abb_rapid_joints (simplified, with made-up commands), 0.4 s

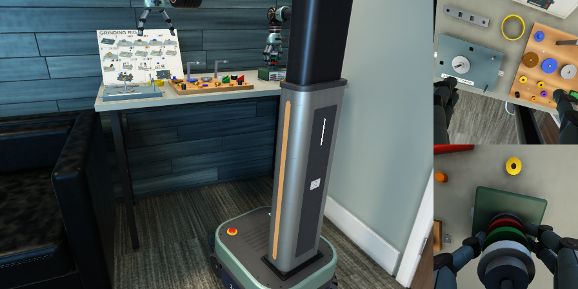R joints 13 20 77 -160 91 85, 485 -384 946, 0 0 -100, -1 100 0, 48, tips 0 -33 146, 12 32 147, -12 31 147. L joints 31 0 84 0 -115 90, 563 239 1105, 0 0 -100, 0 -100 0, 126, tips 0 75 145, 12 -74 147, -12 -74 147. Torso joints 941. Base. Camera -677 709 1124, 78 -49 -39, -53 -85 -1
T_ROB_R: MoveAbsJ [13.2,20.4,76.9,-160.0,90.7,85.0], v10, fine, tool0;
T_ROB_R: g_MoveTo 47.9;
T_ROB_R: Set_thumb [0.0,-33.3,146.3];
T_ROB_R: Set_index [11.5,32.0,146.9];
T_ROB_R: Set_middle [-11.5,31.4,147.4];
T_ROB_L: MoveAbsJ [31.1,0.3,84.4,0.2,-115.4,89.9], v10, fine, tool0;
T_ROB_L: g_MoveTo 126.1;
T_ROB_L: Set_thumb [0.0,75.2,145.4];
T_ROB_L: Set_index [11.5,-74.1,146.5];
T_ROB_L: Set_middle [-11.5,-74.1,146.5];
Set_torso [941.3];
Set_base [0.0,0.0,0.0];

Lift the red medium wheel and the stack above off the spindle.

T_ROB_R: g_MoveTo 30.1;
T_ROB_R: Set_thumb [0.0,-13.1,140.1];
T_ROB_R: Set_index [11.5,16.1,143.6];
T_ROB_R: Set_middle [-11.5,16.2,143.0];
